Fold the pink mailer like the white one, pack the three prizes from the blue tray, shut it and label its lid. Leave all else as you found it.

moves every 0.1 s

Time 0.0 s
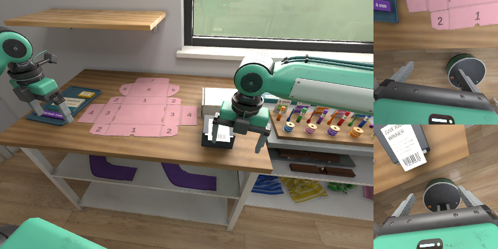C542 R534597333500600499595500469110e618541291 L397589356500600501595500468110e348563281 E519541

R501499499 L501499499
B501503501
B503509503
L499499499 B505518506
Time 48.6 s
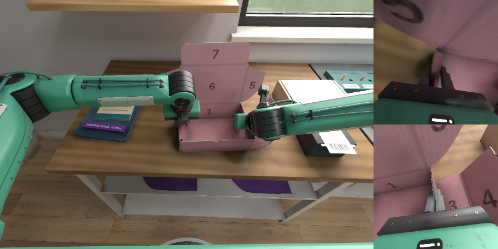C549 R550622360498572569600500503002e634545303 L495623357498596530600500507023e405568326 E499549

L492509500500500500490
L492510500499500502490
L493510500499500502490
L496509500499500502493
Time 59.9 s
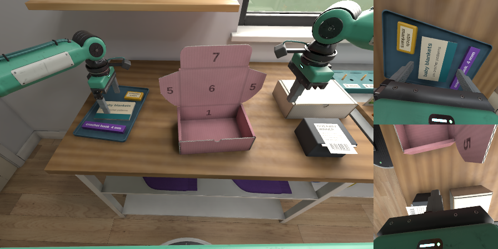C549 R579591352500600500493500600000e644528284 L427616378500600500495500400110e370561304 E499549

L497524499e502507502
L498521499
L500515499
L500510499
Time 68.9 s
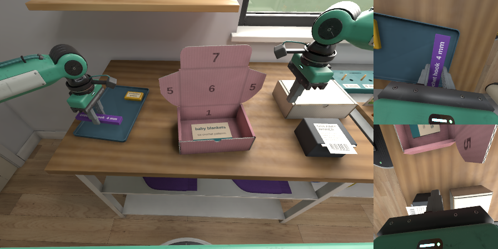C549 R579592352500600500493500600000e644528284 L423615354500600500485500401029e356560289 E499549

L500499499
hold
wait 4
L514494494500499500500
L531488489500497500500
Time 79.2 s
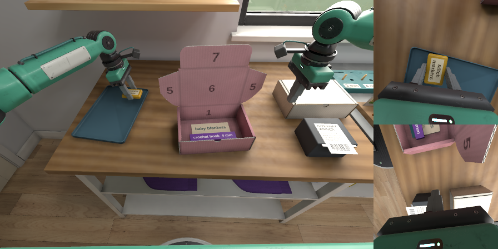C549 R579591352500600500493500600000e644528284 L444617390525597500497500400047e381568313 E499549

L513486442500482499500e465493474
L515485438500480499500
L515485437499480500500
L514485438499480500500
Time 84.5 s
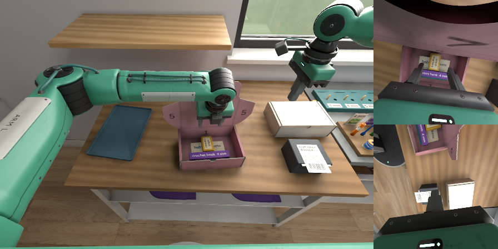C549 R579590352500600500493500600000e643528284 L520623357498597526600500508060e430566331 E499549

R499478499e499479502 L499478499e501479500
R499478499e499479502 L499478499e501480500
R499478499e499479502 L499478499e501480500
R499477498e499479502 L499478499e501480500
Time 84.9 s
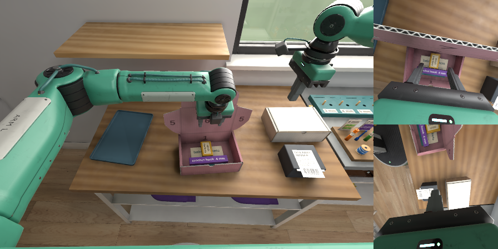C549 R579590352500600500493500600000e643528284 L520623357498597526600500508060e430566331 E499549

R499478498e499479502 L499478499e501479500
R498478499e499478502 L499478499e501479500
R498479499e498479503 L499479498e502480500
R499481499e499480502 L499481498e502482500
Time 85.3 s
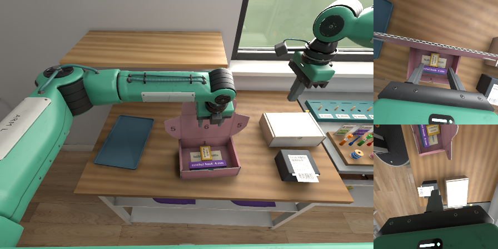C549 R579590352500600500493500600000e643528284 L520624357498597526600500508060e430566331 E499549

R499486499e499484502 L499486499e502485500
R499491499e499490502 L499492499e502491500
hold
hold
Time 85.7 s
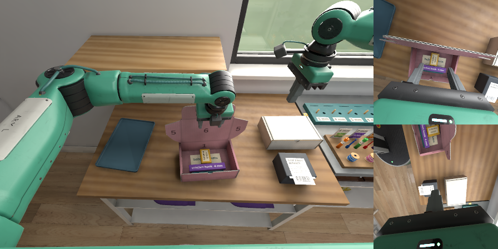C549 R579591352500600500493500600000e643528284 L520625357498597526600500508060e430567331 E499549

hold
R499498498
L499498499
R494501501 L495499498500502500496
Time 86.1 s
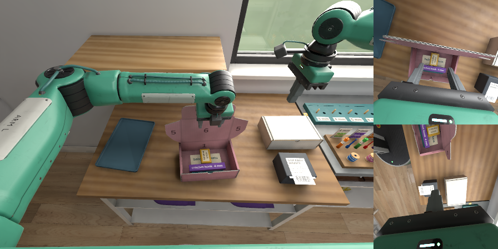C549 R579591352500600500493500600000e643528284 L520625357498597526600500508059e430567331 E499549

R480506507 L484500495500509499500
R465513513 L472503491500517499494
R450519519500499500500e466495541 L460505488501523499500
R442521522e458496546 L455505486501527498494
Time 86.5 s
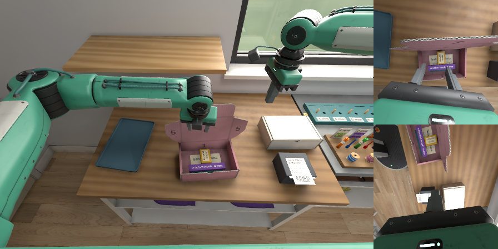C549 R563598358500600500492500600000e634527295 L507627353506596526598499480044e415567328 E499549

R440521521500499500500e454501546 L454505485501529498500
R439519518e452505543 L457504487501529499496
R437514514e449504539 L463502493501529499500
R439510510e450503533 L471500501500529499500
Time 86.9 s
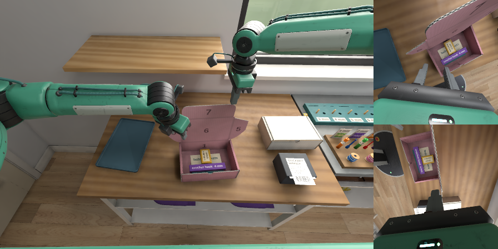C549 R537606366500600499492501600000e614527313 L491629349519596522581498441040e392567319 E499549

R448506507e457503525 L479498510500529499500
R463504504e469504517 L485495517501529499500
R483501501 L489494520501529499500
L491494521501529499500
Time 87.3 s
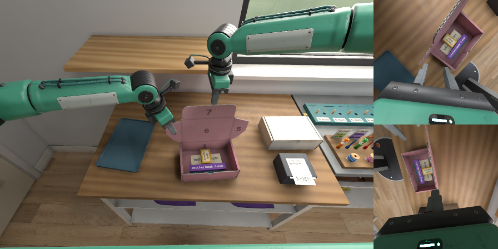C549 R524608367500600499492501600000e601528321 L485627356528595512548497412040e384566315 E499549

L492494521501529499500
L491495520501528499500
L492495517501523498500
L494496511501516499500
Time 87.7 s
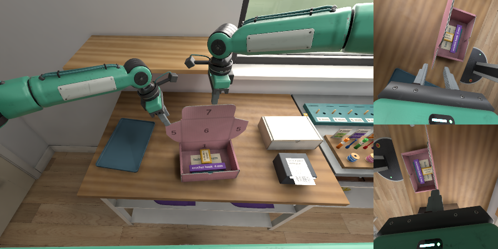C549 R524608367500600500492500600000e601528320 L481625365533594502513497401040e384567314 E499549

R500499499 L497497504501508500500
hold
hold
hold
hold
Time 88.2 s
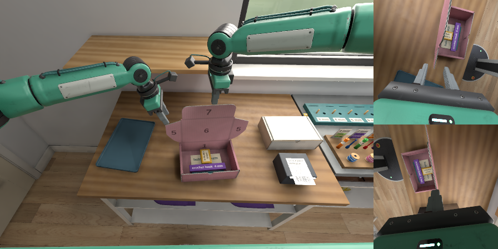C549 R524608367500600500492500600000e601528321 L480625365533595501509498400040e384567315 E499549

hold
L501500499
hold
hold
hold
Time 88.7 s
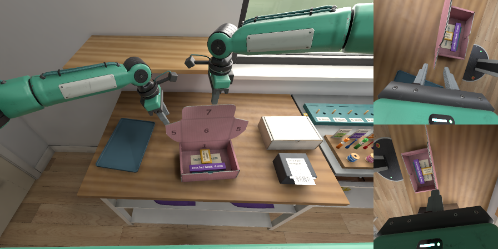C549 R524608367500600500492500600000e601528320 L480625365533595501509498400040e384567315 E499549

R501505499
R501511498
R501510493
R501504487
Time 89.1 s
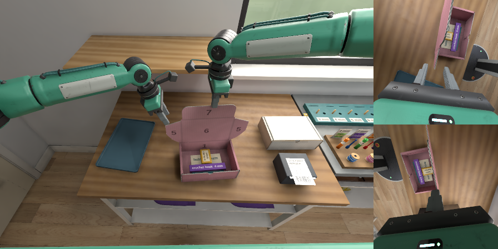C549 R524612366500600500492500600000e602530321 L480625365533595501509498400040e384567315 E499549

R501502482
R501504480e505498497
R501505483
R501506487
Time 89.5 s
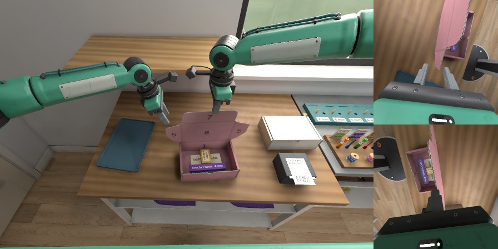C549 R525612359500600500492500600000e604528320 L480625366533595501509498400040e384567315 E499549

R501507492
R500508493
R500513492
R501518489
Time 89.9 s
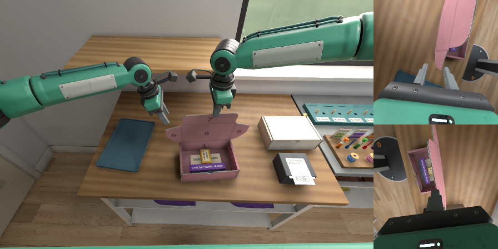C549 R525614357500600501492499600000e605528320 L480625366533595501509498400040e384567316 E499549

R501526487
R501533488e498513505
R501535491e496514506
R500529493e498513505
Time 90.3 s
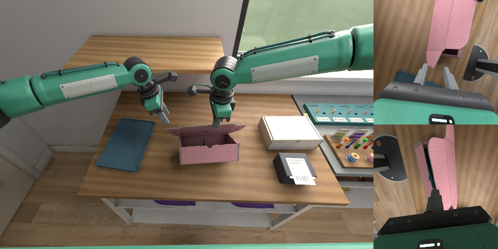C549 R525624352500600500492500600000e606532320 L480625366533595501509498400040e385567315 E499549

R500526495e496514506
R500524499
R500522505
R500519506
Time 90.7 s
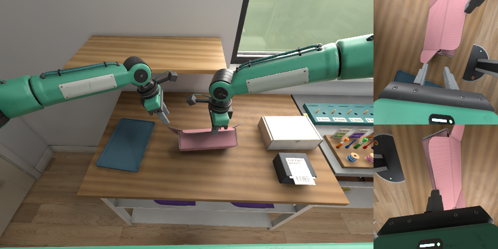C549 R525633353500600500492500600000e604537322 L480625366533595501509498400040e384567315 E499549

R501500498
R503480487
R512470481500500501500e518481486
R524472481500500502510
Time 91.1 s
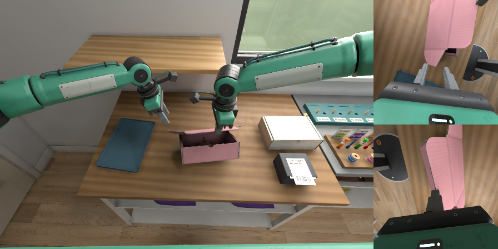C549 R529625347499600500492500600000e608533319 L480625365533595501509498400040e385567315 E499549

R539484491500500505508
R552496503499500508503
R558502509499500510500e554518462
R556503514499500510517e546517463
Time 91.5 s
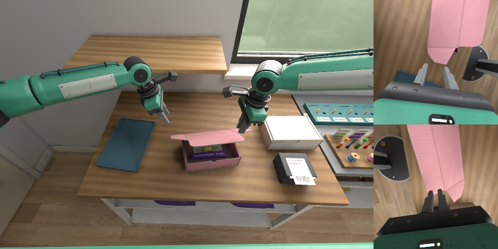C549 R550624349487599499492500600022e629536305 L480625365532595501509498400040e384567315 E499549

R541503528499500511500e527518478
R524504541499500513512e509522496
R511504543499500511500e497520508
R504503537500500509500e492515512
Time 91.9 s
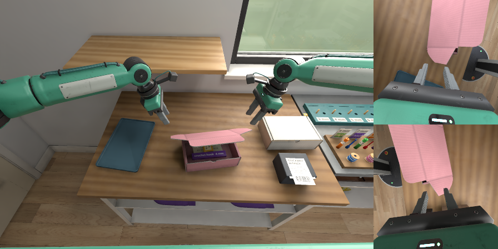C549 R560626366470595497492501600041e636544300 L480625366532595501509498400040e384567315 E499549

R499501520
R499499506
hold
R499498498
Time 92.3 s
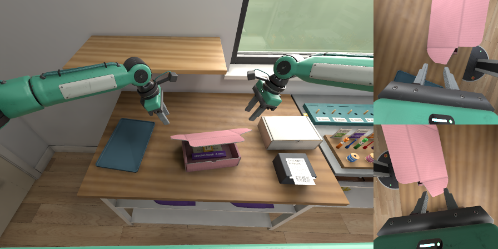C549 R560626370468595497492500600041e635546302 L480625365532595501509498400040e384567315 E499549

hold
hold
hold
R499499499
hold
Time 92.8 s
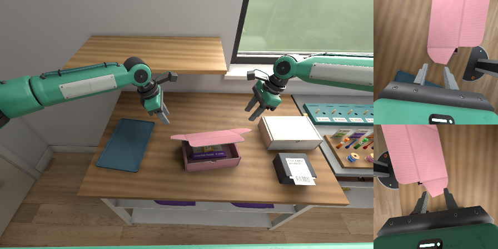C549 R560626370468595497492500600041e635546302 L480625365532595501509498400040e384567315 E499549

hold
hold
R489499490500499497492 L502501494507500501500
R478498480501499493479 L504503489514500502500e493496496
R467497470502498490500 L506503483521500502500e491493495
